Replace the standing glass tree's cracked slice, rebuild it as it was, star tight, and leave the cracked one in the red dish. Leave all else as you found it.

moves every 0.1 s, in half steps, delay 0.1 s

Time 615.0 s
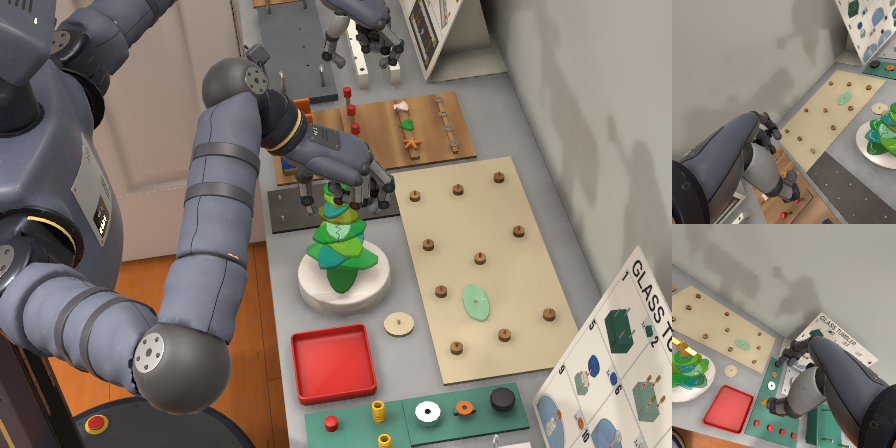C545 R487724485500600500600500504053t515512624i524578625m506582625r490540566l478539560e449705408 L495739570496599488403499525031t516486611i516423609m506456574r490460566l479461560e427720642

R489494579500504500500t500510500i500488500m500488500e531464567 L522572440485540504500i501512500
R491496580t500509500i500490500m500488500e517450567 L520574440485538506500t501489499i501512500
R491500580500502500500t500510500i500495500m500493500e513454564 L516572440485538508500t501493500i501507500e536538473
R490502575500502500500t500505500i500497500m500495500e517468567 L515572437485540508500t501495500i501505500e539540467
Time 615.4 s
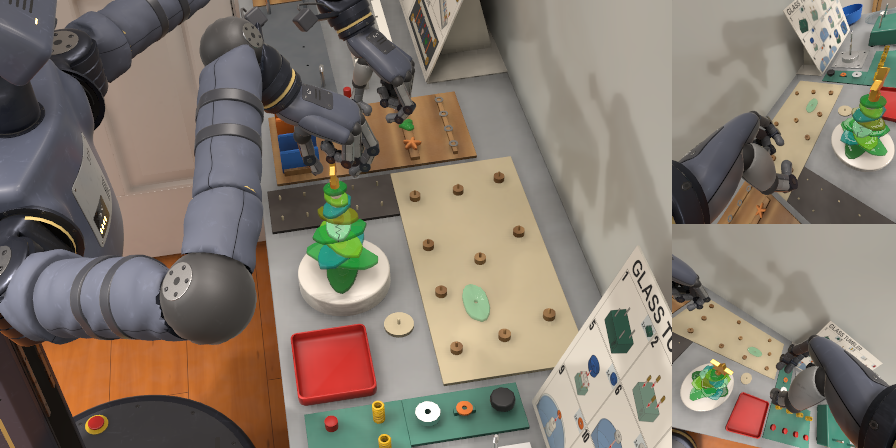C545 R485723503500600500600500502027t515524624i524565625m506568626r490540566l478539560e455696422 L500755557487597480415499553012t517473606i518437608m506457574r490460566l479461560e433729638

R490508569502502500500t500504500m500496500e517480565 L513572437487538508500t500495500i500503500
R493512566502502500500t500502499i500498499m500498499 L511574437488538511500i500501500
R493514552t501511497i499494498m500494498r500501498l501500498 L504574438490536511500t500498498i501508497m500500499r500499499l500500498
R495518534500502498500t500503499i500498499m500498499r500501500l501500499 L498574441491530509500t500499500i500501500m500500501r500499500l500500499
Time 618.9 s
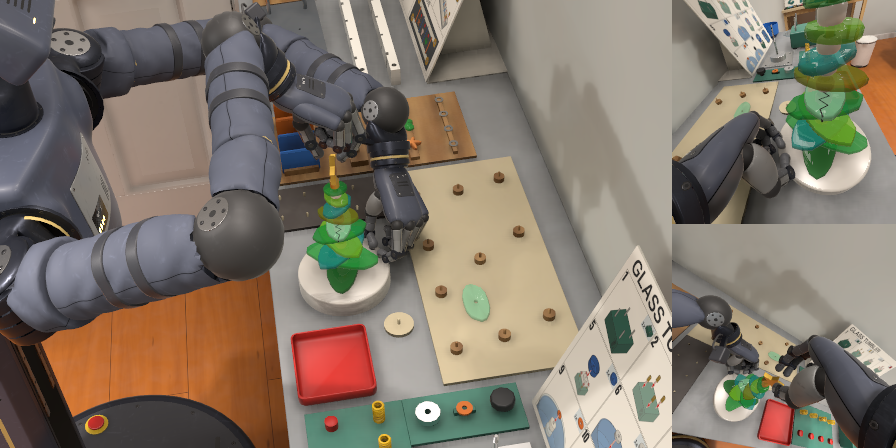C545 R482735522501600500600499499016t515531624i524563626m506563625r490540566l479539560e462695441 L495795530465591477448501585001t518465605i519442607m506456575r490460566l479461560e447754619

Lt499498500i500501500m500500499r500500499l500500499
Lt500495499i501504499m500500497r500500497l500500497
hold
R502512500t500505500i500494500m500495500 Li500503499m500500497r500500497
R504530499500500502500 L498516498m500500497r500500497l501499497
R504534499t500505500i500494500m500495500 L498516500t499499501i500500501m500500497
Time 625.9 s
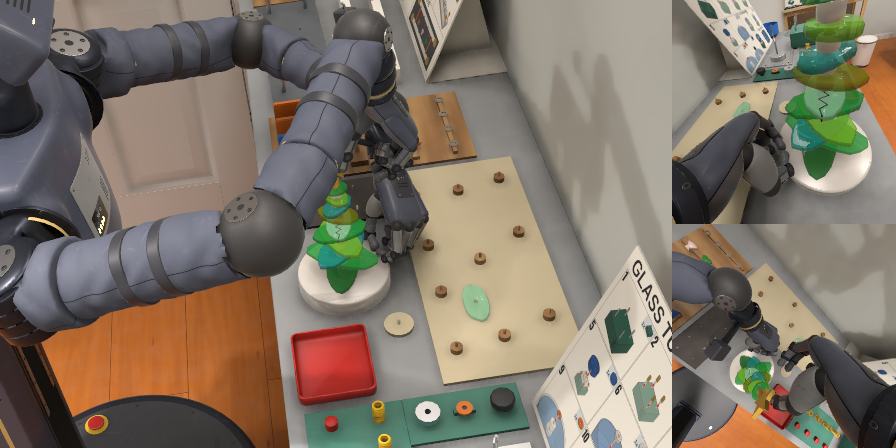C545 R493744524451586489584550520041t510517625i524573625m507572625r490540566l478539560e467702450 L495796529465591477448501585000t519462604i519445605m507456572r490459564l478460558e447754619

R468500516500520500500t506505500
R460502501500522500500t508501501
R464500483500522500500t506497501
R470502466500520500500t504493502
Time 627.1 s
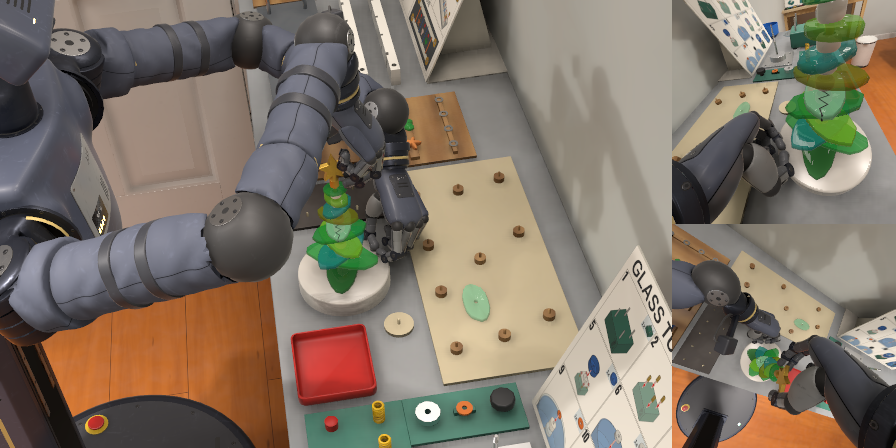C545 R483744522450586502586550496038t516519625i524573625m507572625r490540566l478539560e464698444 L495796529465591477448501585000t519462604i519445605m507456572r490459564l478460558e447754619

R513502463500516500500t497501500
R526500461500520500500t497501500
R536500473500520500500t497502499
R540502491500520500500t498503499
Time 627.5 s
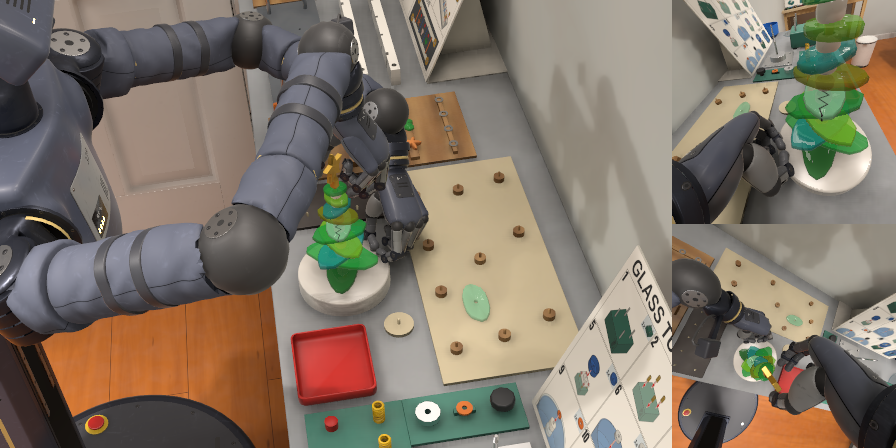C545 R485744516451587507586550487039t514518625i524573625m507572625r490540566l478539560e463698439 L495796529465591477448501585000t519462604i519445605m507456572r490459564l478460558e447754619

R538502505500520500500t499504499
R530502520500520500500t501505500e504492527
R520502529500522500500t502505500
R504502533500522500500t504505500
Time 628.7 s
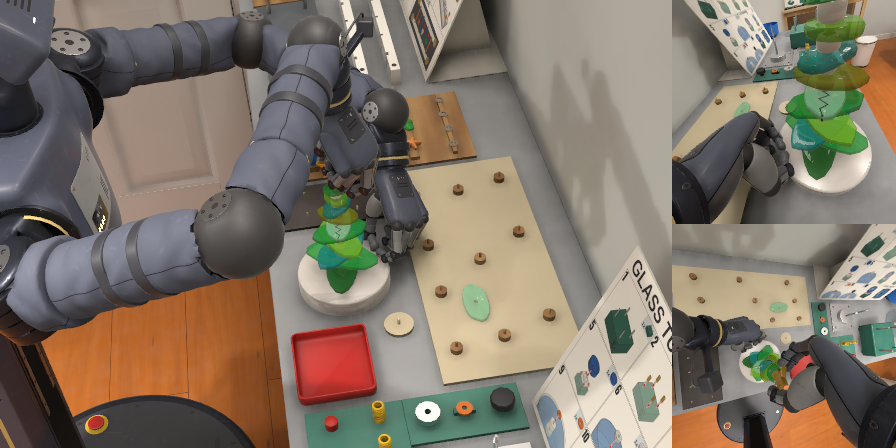C545 R482744520460587529571550450035t520523624i524573625m507572625r490540566l478539560e462694441 L495796529465591477448501585000t519462604i519445605m507456572r490459564l478460558e447754619

R509500479500508500500t495499500
R509502491500504500500t495501499
R504502499498502500500t496503499
R500498512491500493500t497504499
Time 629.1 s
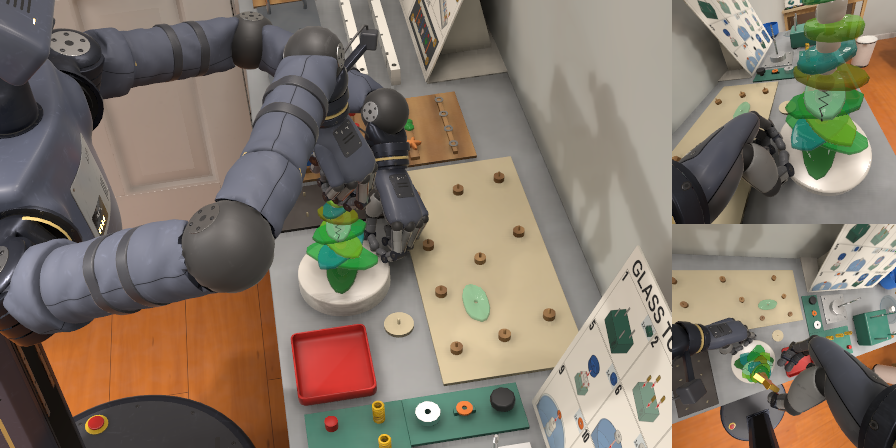C545 R483744515462587533566550444041t516517625i524573625m507572625r490540566l478539560e460694436 L495796529465591477448501585000t519462604i519445605m507456572r490459564l478460558e447754619

R500494526486500484500t498505500
R501496522t500504500
R501500508497500495500t502502500
hold
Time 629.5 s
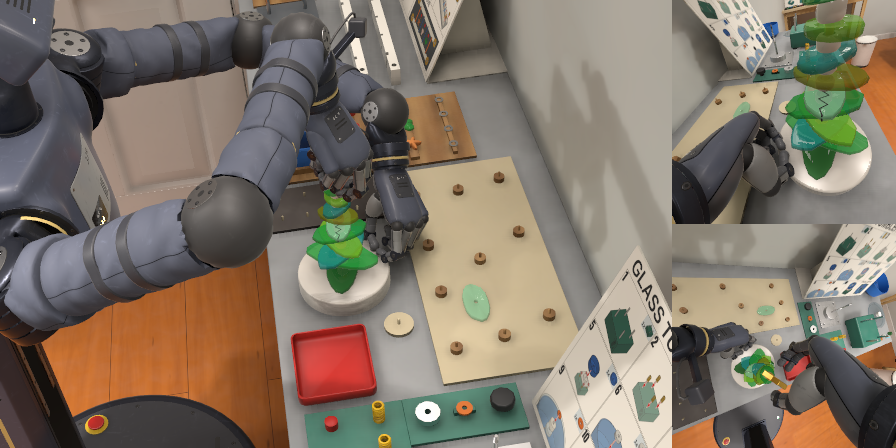C545 R482743518468591527569541441037t513520624i524573625m507572625r490540566l478539560e460690442 L495796529465591477448501585000t519462604i519445605m507456572r490459564l478460558e447754619

hold
hold
hold
R504502501
R506504501
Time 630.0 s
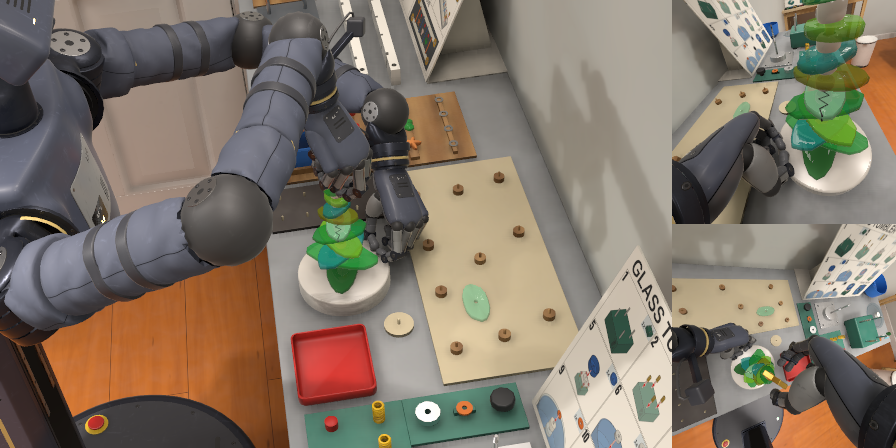C545 R482743519469592526570540441036t515522624i524573625m507572625r490540566l478539560e460690443 L495796529465591477448501585000t519462604i519445605m507456572r490459564l478460558e447754619

hold
hold
hold
R501498504493500493500t500504500i500496500m500495500
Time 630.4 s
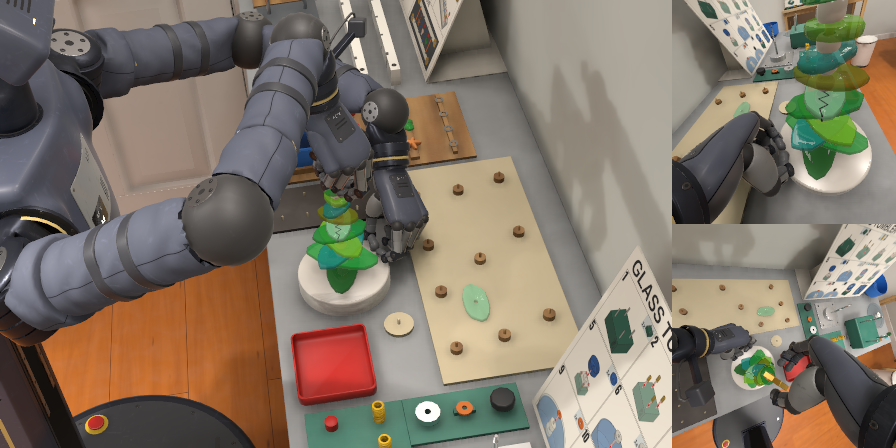C545 R483743519469592526570540441036t515522624i524573625m507572625r490540566l478539560e460690443 L495796529465591477448501585000t519462604i519445605m507456572r490459564l478460558e447754619

R501494508484500484500
R498492512479500475500i500496500m500495500
R498492514478500473500t500503500i500496500m500495500
R500492512478500473500t500503500i500496500m500495500
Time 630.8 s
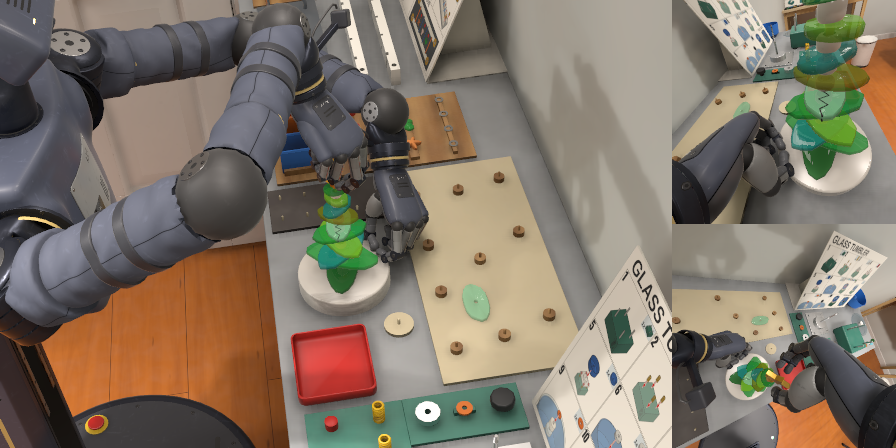C545 R483742520483597515574523437027t515526624i524568625m507567625r490540566l478539560e459686448 L495796529465591477448501585000t519462604i519445605m507456572r490459564l478460558e447754619

R500494512479500475500t500503500i500496500m500495500
R501496508484500482500t500504500i500496500m500495500
R501498504491500491500i500496500m500495500
R502500502495500495500t500504500i500496500m500495500
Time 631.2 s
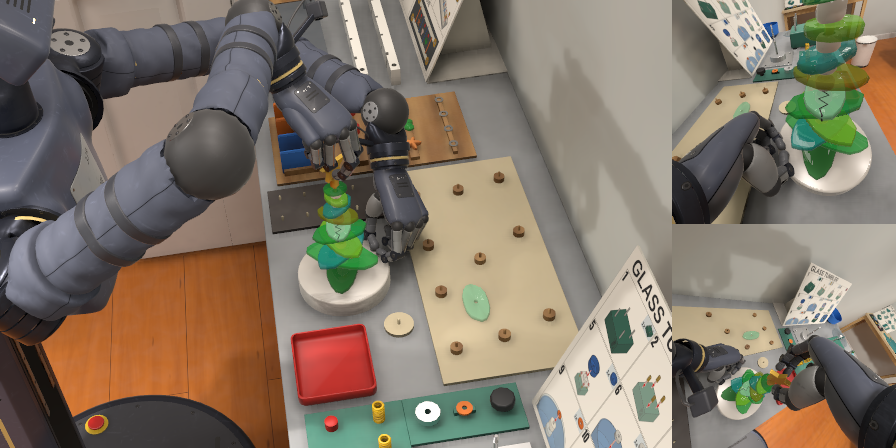C545 R483741522499600501576502435018t515529624i524564625m507561625r490540566l478539560e456681458 L495796529465591477448501585000t519462604i519445605m507456572r490459564l478460558e447754619

R502502500t500504500i500496500m500495500
Rt500504500i500496500m500495500
R504502501502494502500t500504500i500496500m500495500
R504502501502464502500t500504500i500496500m500499500e498498469
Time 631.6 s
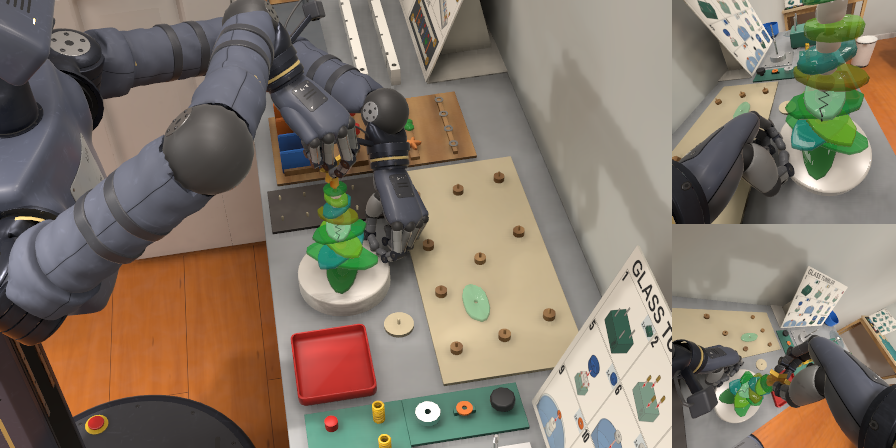C545 R483741522500600500577500436008t515534624i524559625m507556626r490540566l478539560e455680459 L495796529465591477448501585000t519462604i519445605m507456572r490459564l478460558e447754619

R502502500500434500500t500504500i500495500
R502500500500416500500t500501500i499500500m500498499
R502502500500408500500t500506498i498496498m499495498r500500499l500500499
R502502500500406500500t501513495i498492496m499492496r500500497l501500497e504538412
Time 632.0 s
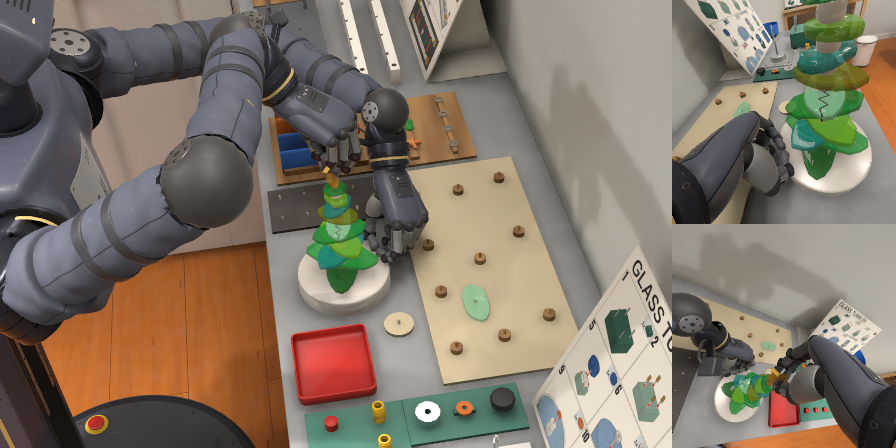C545 R483741522500600500596500473006t516535625i525558626m507555626r490540566l478539560e456682448 L495796529465591477448501585000t519462604i519445605m507456572r490459564l478460558e447754619

R502502500500410500500t501517494i498489496m499492496
R502502500502428500500t500515494r500500497
R502500500502452500500r500500497l501501497
R502496500500476502500t501515494r500500497
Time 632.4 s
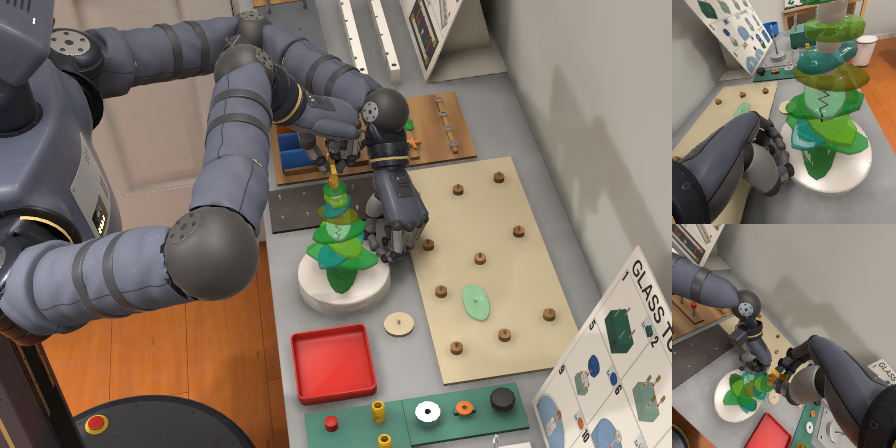C545 R483741522500600500591500540003t515537624i524557625m506553625r490540563l479539557e457691432 L495796529465591477448501585000t519462604i519445605m507456572r490459564l478460558e447754619

R502492500500492502500t501516494i499492497r500500497
R504492501r500500497l500500498
hold
Rr500501497l500500498
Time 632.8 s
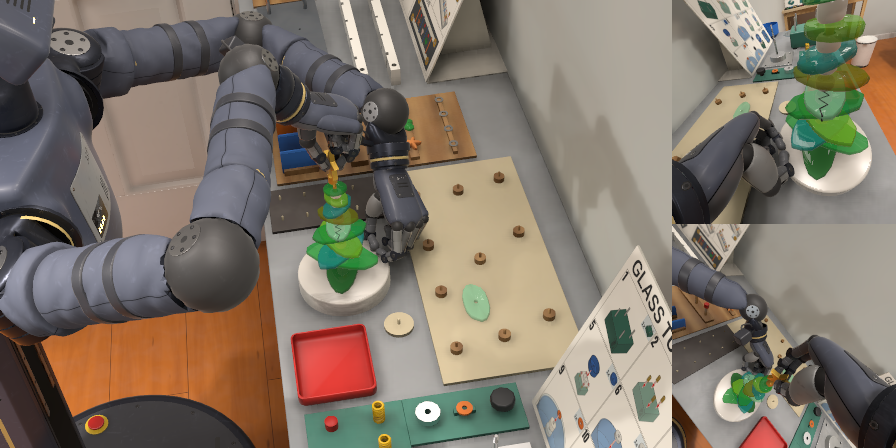C545 R483739522500600500588500547003t515536624i524556625m506553625r491540559l479540554e457692429 L495796529465591477448501585000t519462604i519445605m507456572r490459564l478460558e447754619

R502502500
Lm500500501r500500501
R502494500r499501499l500501499 L502510502t498505503i499495503l501501501
R504486501 L503498505t498509503i498490503m500500502r500500501
R504478501e492486501 L513484510t498512503i498488503r500500501
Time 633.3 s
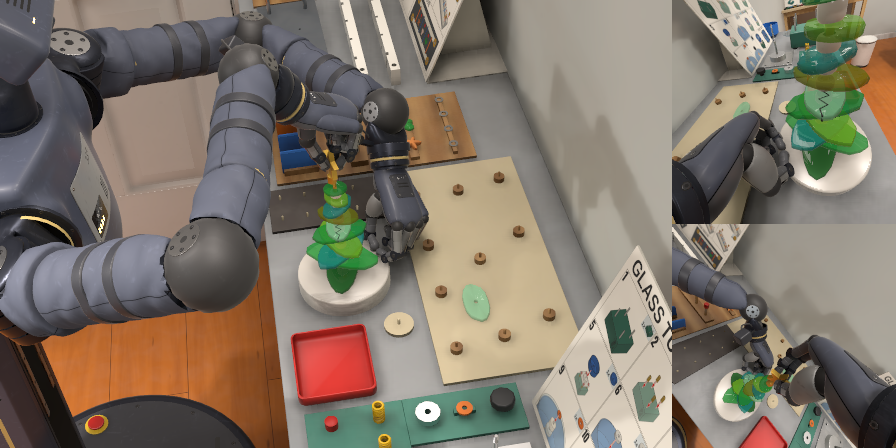C545 R483739522500600500588500547003t515536624i524556625m506553625r490541557l479540552e457692429 L495796529465591478448501585000t519462604i519445605m507456573r491459565l479461558e447754619

R502474498r500502499l500501499 L520470515t499511502i499489501l500500501
R505474493500498500500 L519450525500498500500i500495500
R515480480500494500500 L513436538500494498500t500502500
R531502462500490500500 L498426556502488498500
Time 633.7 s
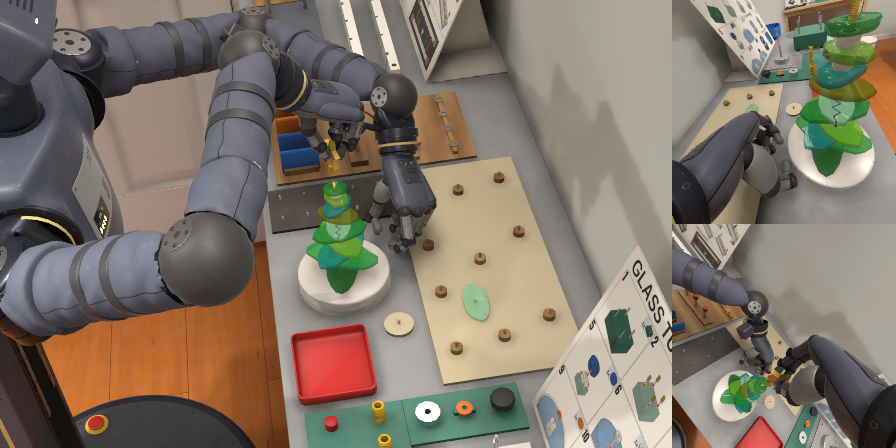C545 R483734522500600500588500547003t515536624i524556625m506553625r490542556l478541551e455690429 L498791532464591478448500585014t517474607i517432608m507456574r491459566l479461559e448751620

R546528448500486500500 L480422570504484499500e459454561
R553562439500484500500 L465422576502484498500e446456567
R553590437502482500500 L455424575502484498500e439462564
R546610444500482500500 L449426574504484499500e431462563
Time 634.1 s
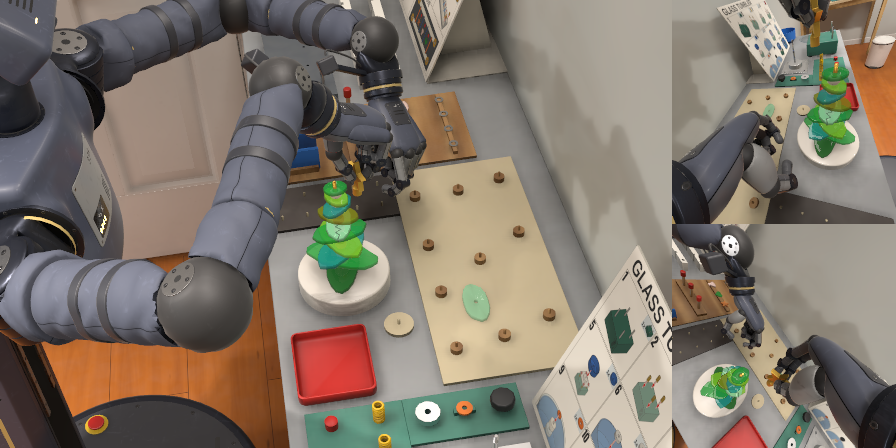C545 R493739511500600500583501556003t515536624i524556625m506553625r490543556l478542551e454699419 L496772547469592476438500579016t517474607i518432608m507456574r491459566l479461560e439742632

R537620455500484498500e495568461 L448426570504484499500
R527624467500486498500e498562471 L451426562502482498500
R517622478500488500500e501560480 L458424553502484498500
R510608487500492500500e503554490 L471438534504486499500
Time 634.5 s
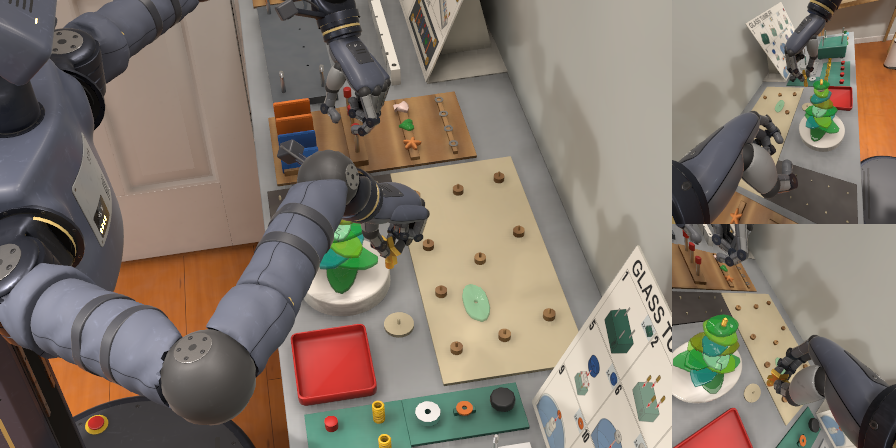C545 R501762501500600500576500565003t515536624i524556625m506553625r490543556l478542551e454714409 L486758561473593474430500571016t517474607i518432608m507456574r491459566l479461560e424733644

R505586495e506540501 L486454516504488501500
R503558496500498500500 L495474505502492500500
R500532500 L498488502
R500514500
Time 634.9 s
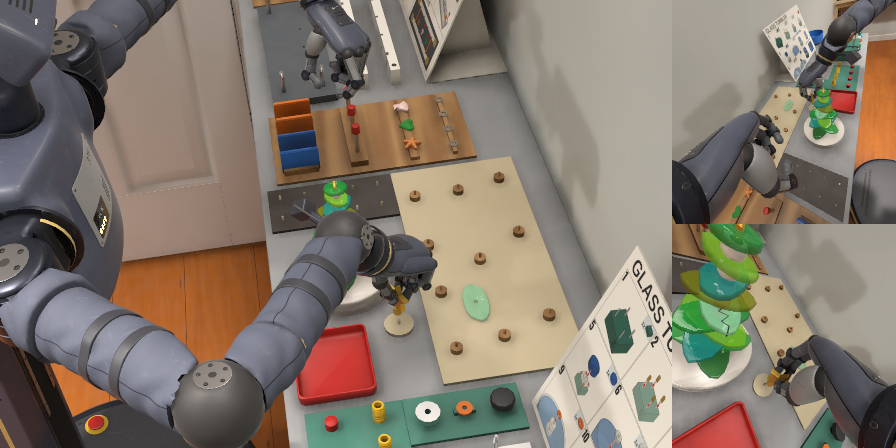C545 R503784499499600500573501569003t515536624i524556625m506553625r490543556l478542551e455724409 L481746567477594474422499563016t517474607i518432608m507456574r491459566l479461560e419729647

R500506500 L500498500
R500502500
hold
hold
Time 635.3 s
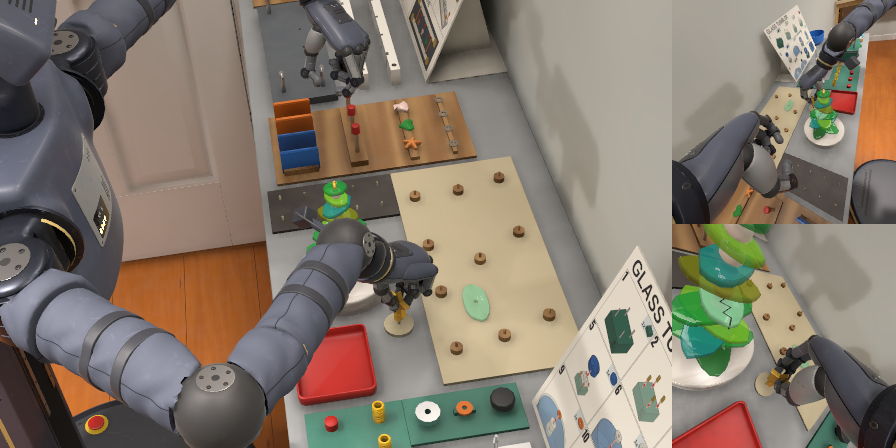C545 R503787499499600500572501569003t515536624i524556625m506553625r490543556l478542551e455725409 L481745567478594474422499563016t517474607i518432608m507456574r491459566l479461560e419729647

hold
L500500500500498500500
hold
hold
hold
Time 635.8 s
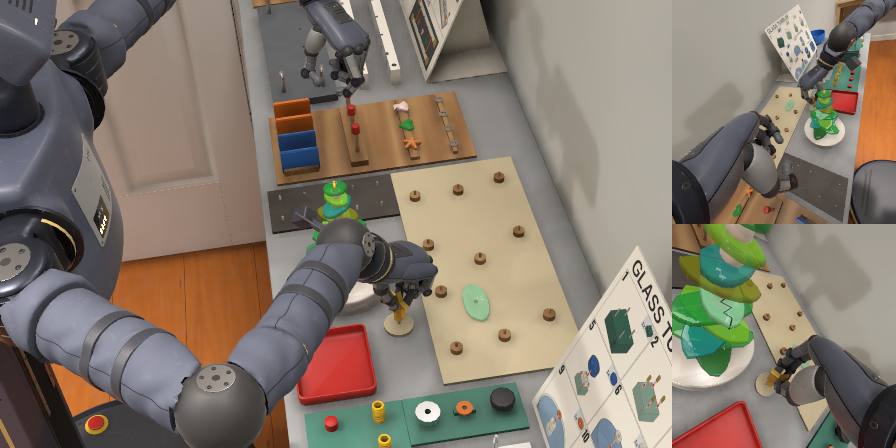C545 R503787499499600500572501569003t515536624i524556625m506553625r490543556l478542551e455725409 L481745567478594473422499562016t517474607i518432608m507456574r491459566l479461560e419729647

hold
R498498500
hold
R498498498
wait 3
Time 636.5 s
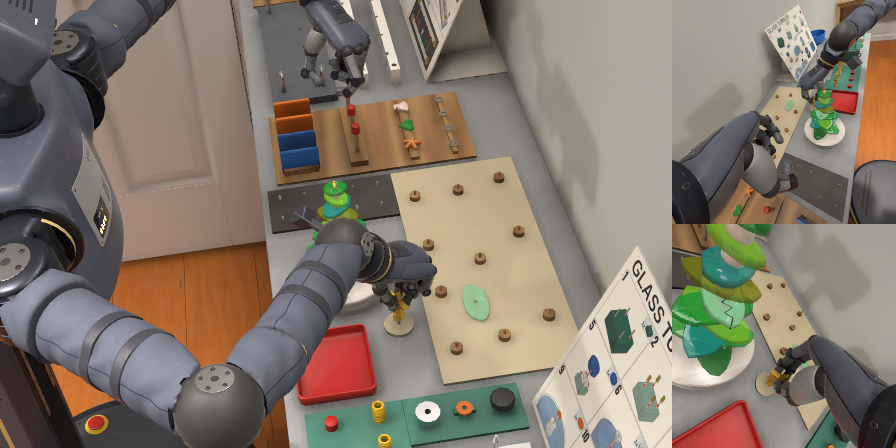C545 R502787499499600500572501569003t515536624i524556625m506553625r490543556l478542551e454725408 L481745567478594473422499562016t517474607i518432608m507456574r491459566l479461560e419729647

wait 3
R500500502
R502500502
R502502502500500498500
R500504502
R500506500
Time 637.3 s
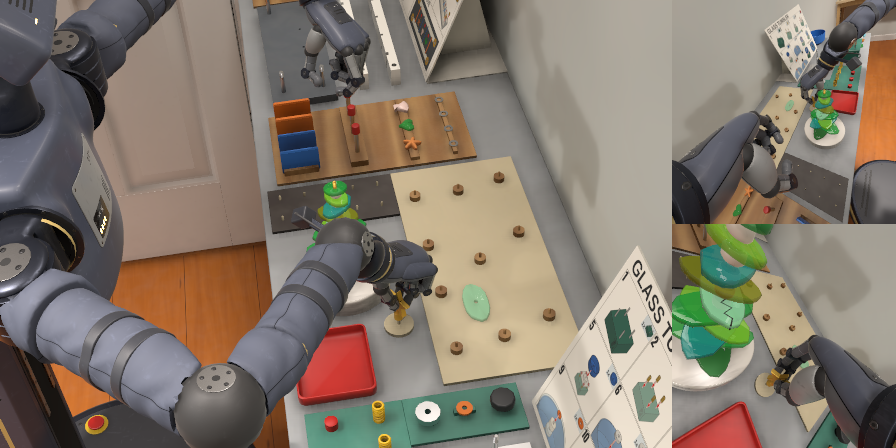C545 R503787499500600500572500569003t515536624i524556625m506553625r490543556l478542551e455725409 L481745567478594473422499562016t517474607i518432608m507456574r491459566l479461560e419729647

R500506500
R500506500
R500506500
R500508500
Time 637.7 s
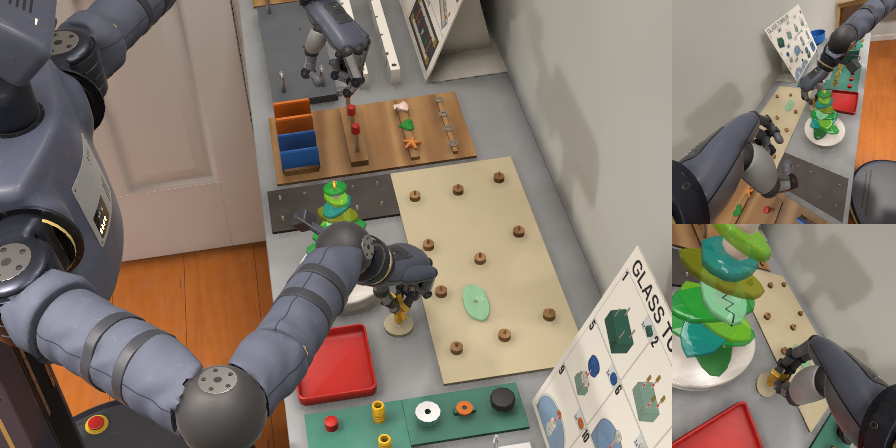C545 R503788499500600500572500569003t515536624i524556625m506553625r490543556l478542551e455726409 L481745567478594473422499562016t517474607i518432608m507456574r491459566l479461560e419729647

R500508500t503516494i497492496m500493497
R498506500
hold
R500500500
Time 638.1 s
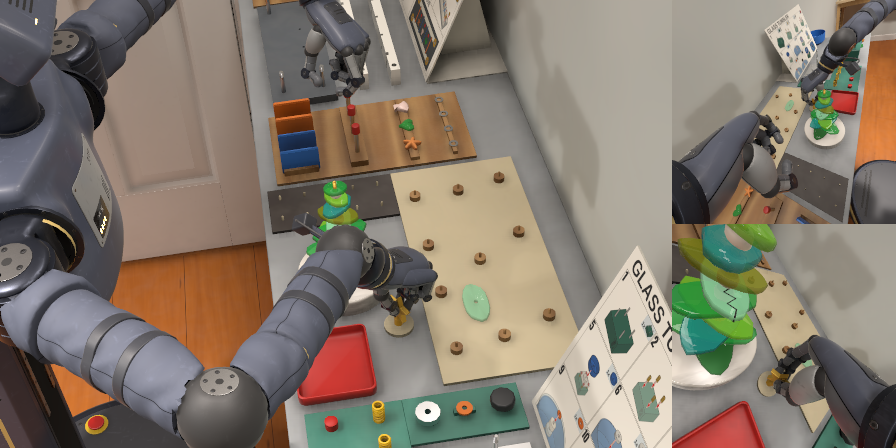C545 R503790499500600500572500569003t515537624i523556624m507554625r490543556l478542551e455727409 L481745567478594473422499562016t517474607i518432608m507456574r491459566l479461560e419729647

hold
hold
Rt501508498i500496499m499496499
Rt500499500i500499500m500499500
Rt500498500i500502500m500501500
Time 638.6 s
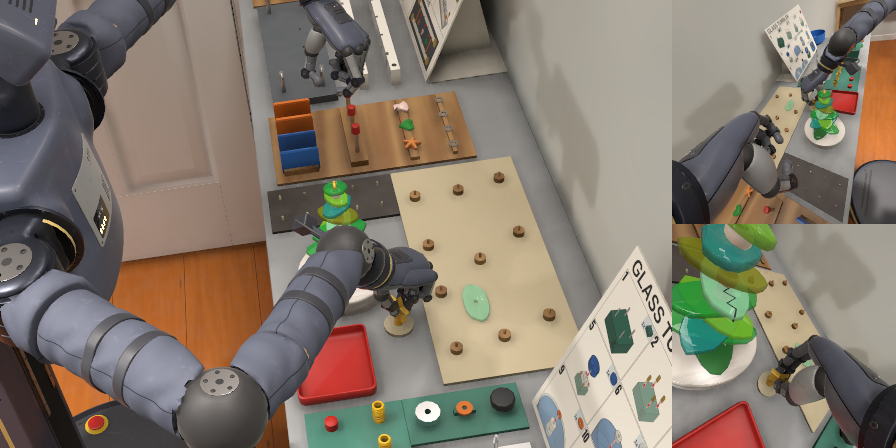C545 R503790499500600500572500569003t515537624i522556624m507554625r490543556l478542551e455727409 L481745567478594473422499562016t517474607i518432608m507456574r491459566l479461560e419729647

Rt500498500i500503500m500503500
Rt500497500i500504500m500505500
hold
Ri500501500m500504500r500500501l500500501
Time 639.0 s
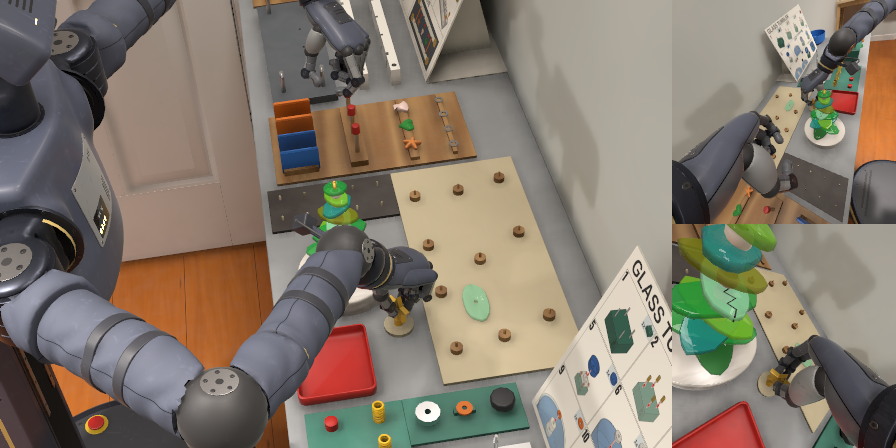C545 R503790499500600500572500569008t515534624i523558625m507556626r490543556l478542551e455727409 L481745567478594473422499562016t517474607i518432608m507456574r491459566l479461560e419729647

Ri500501500m500505500r500499504l500499503
Ri500501500r500499503
Ri501502500r500498506l501498505
R500492500l500500503
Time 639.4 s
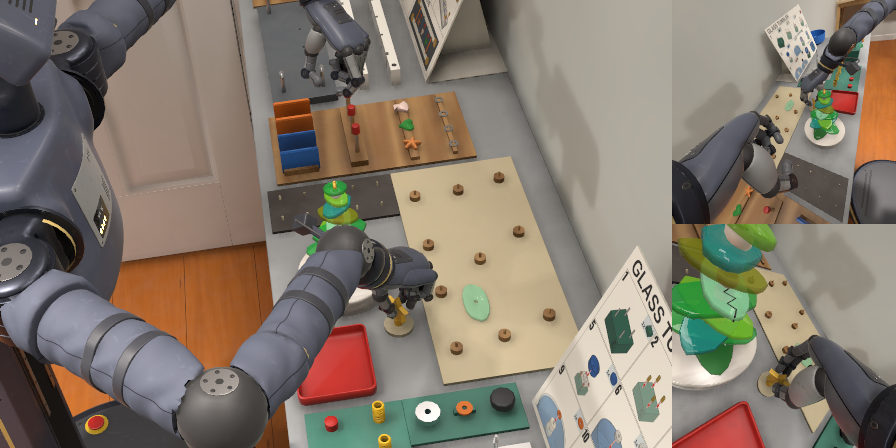C545 R503790499500600500572500569015t515531624i523561625m507562626r490542559l478541553e455727409 L481745567478594473422499562016t517474607i518432608m507456574r491459566l479461560e419729647

R500476500r500500504l500500503
R498460500r500500502l500500503
R498450500r500500502l500500502
R500456500i500501500e498474502
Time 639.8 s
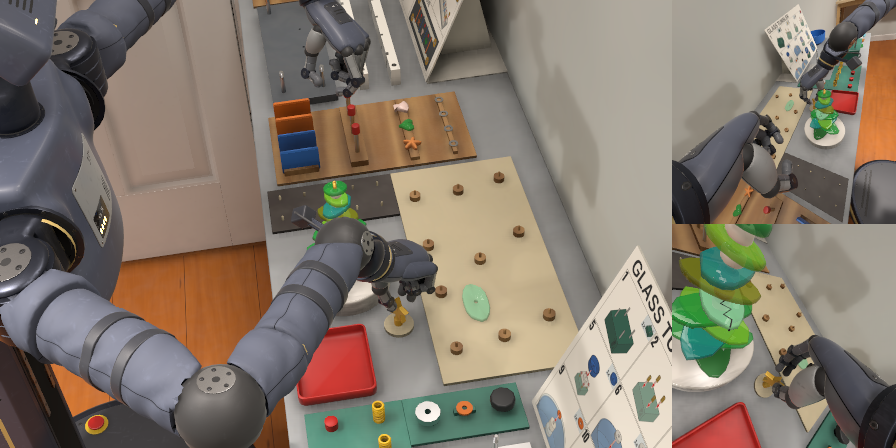C545 R503786499500600500572500569016t515531624i524562625m507563626r490541563l478540557e455725409 L481745567478594473422499562016t517474607i518432608m507456574r491459566l479461560e419729647

R500474500r500500502l501500501
R500490500r500499501
hold
Ri500500501l500499501
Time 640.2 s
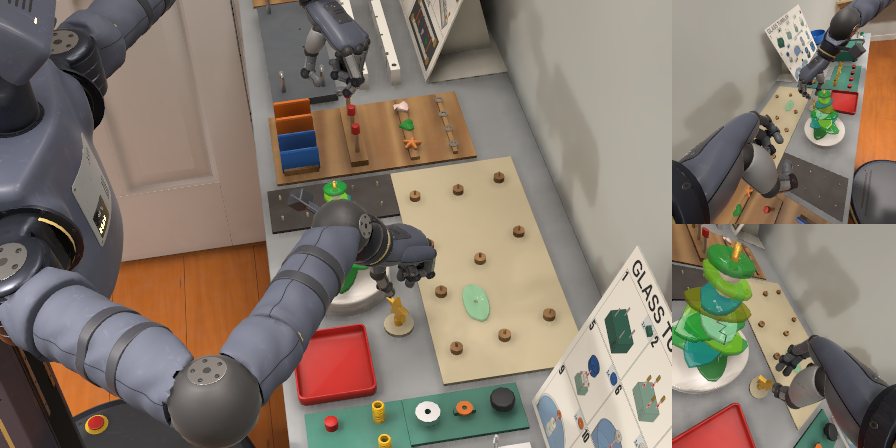C545 R503779499500600500572500569017t515531624i524563625m507563626r490541566l479540559e454721408 L481745567478594473422499562016t517474607i518432608m507456574r491459566l479461560e419729647

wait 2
Rt500498501i500502501m499499499
Rt499490502i499512502m499491493
Rt499475502i496527502m498481476
Rt500464499i493536498m499481460
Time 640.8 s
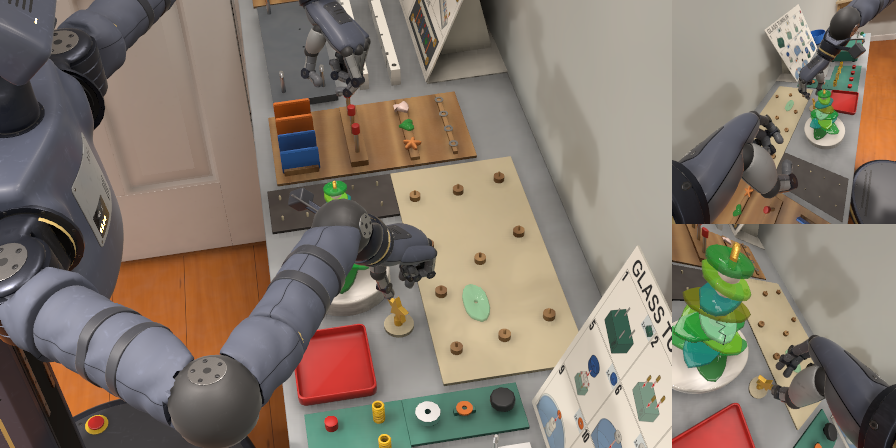C545 R503779499500600500572500569023t515526626i523570627m506558621r490540566l479539560e454721408 L481745567478594473422499562016t517474607i518432608m507456574r491459566l479461560e419729647

Rt501466497i494530496m500492461
Ri495517496m501499476
Rm501501488
hold
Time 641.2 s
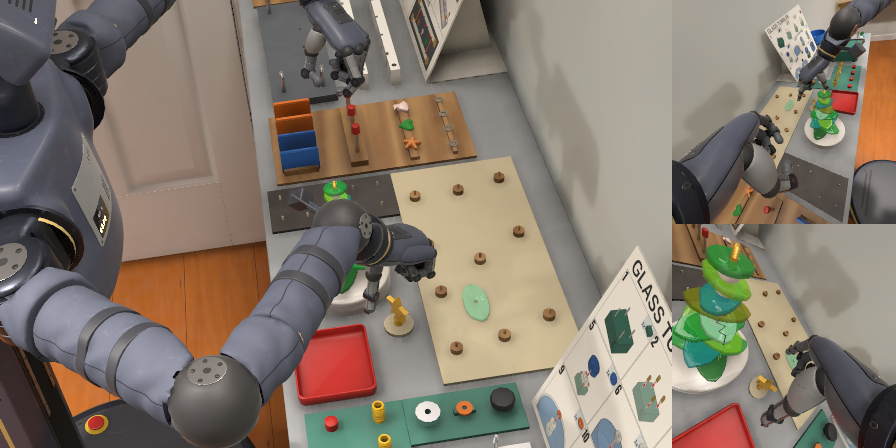C545 R503779499500600500572500569070t515489623i516605624m506544579r490540566l479539560e454721408 L481745567478594473422499562016t517474607i518432608m507456574r491459566l479461560e419729647

hold
R500492500500494500500t499513501i499492501
R500482500500486502500t500516501i500489502
R498472502502480502500t500515499i500488501
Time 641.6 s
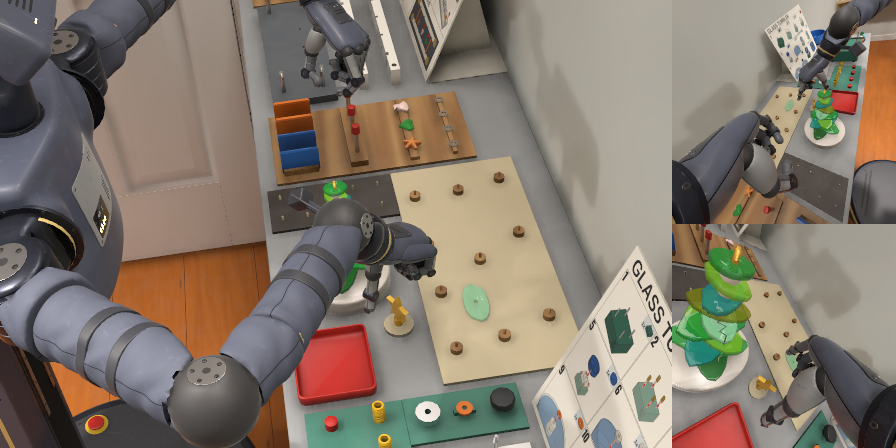C545 R503778499500600500571500570068t515490624i515603624m506543575r490540566l479539560e454721408 L481745567478594473422499562016t517474607i518432608m507456574r491459566l479461560e419729647

R495466503502472500500t500510494i500487493
R495458505502464502500t501511486i500489490
R493450509502458502500t501510485i501488483
R485442520502454502500t501509488i501490488
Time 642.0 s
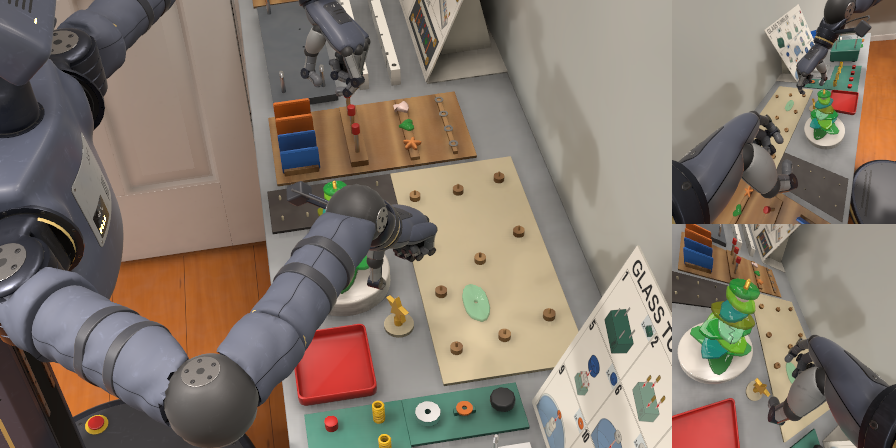C545 R502769500499600501551500586037t516512615i515584618m506543575r490540566l479539560e453720408 L481745567478594473422499562016t517474607i518432608m507456574r491459566l479461560e419729647

R476436529501454504500t500505494i501491492
R469436536501454504500t500505498i500497498e520482531
R466442540500454502500t500502499
R464446543500454502500t500504499i500498499m500500498l500500499
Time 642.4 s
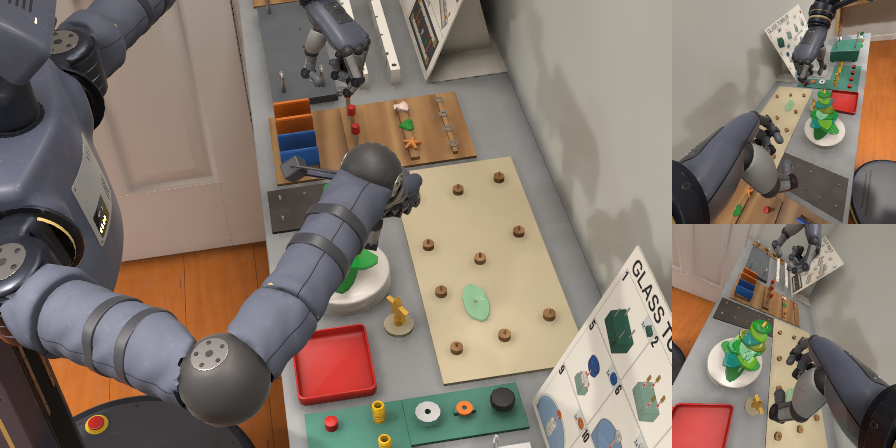C545 R496755507496600501519500598025t516519607i516574607m506543575r490540566l479539560e457717413 L481745567478594473422499562016t517474607i518432608m507456574r491459566l479461560e419729647

R461452545499456504500t500501500i500499500m500500499l501500500
R464468543499462504500t500501499i501497499l500500499
R468484540500466502500t500499500i500500501m500500501l500500501
R473494533500472502500t500501500i500497500m500501500l500500499
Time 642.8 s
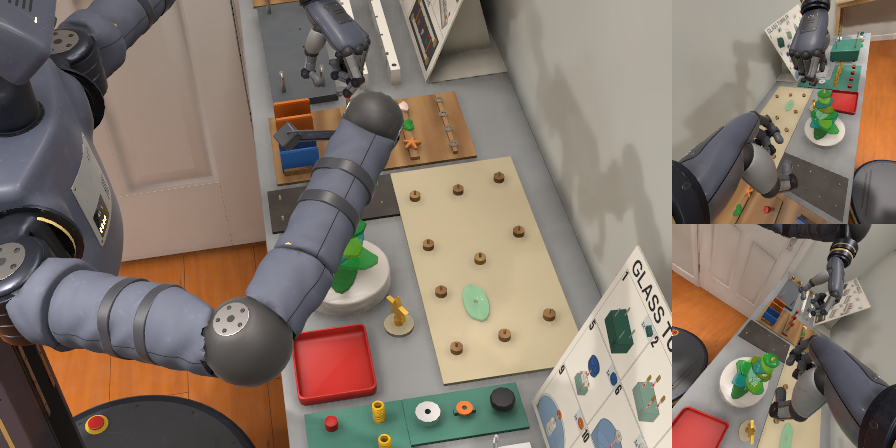C545 R488747516494600499487500599022t516521606i517572607m506543574r490540566l479539559e462715423 L481745567478594474422499562016t517474607i518432608m507456574r491459566l479461560e419729647

R476502525500478502500t500500501i499501501m500500501l500500501e511498526
R483510518500486502500i500501500
R488516513500492500500
R493526507
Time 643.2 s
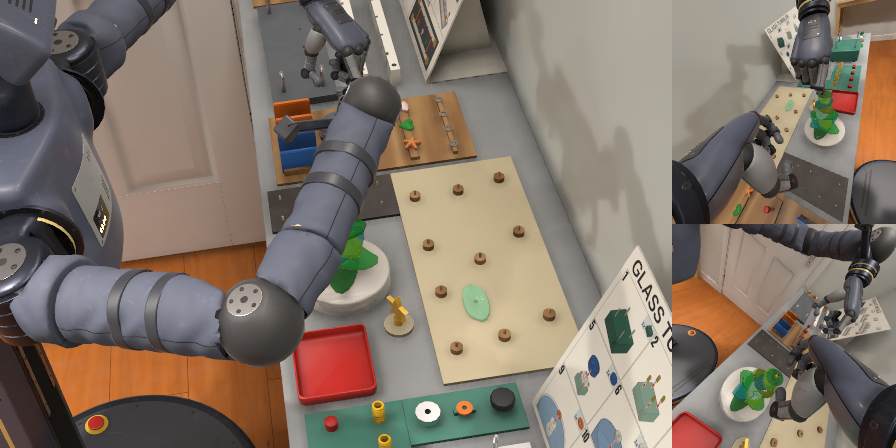C545 R484748522494600498472500596022t516521607i517573608m506543575r490540566l478539560e465715429 L481745567478594473422499562016t517474607i518432608m507456574r491459566l479461560e419729647

R498534502
R500530500
R500522500
R500516500
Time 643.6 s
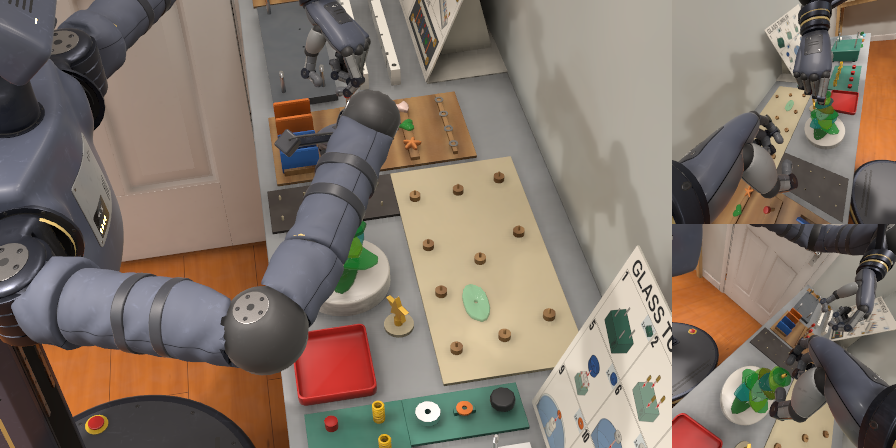C545 R483754522494600498472500596022t516521607i517573608m506543575r490540566l478539560e466718429 L481745567478594473422499562016t517474607i518432608m507456574r491459566l479461560e419729647

R500510500
hold
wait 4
Rt501509499i501492500
Rt501512499i501488500
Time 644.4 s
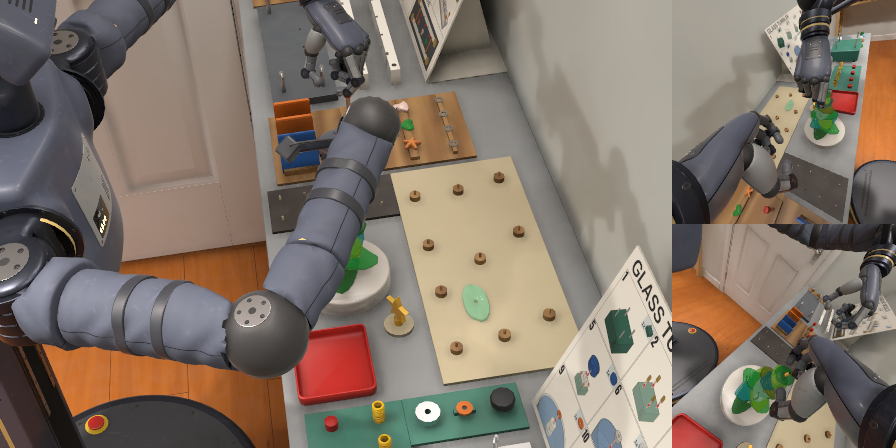C545 R483756522494600498472500596022t516521607i517573608m506543575r490540566l478539560e466720429 L481745567478594473422499562016t517474607i518432608m507456574r491459566l479461560e419729647

Ri501488500
Rt500504500i500499500
Rt500497499i501497498m500500499l501500499
Rt500501498i501494496m500500497r500500497l501500497
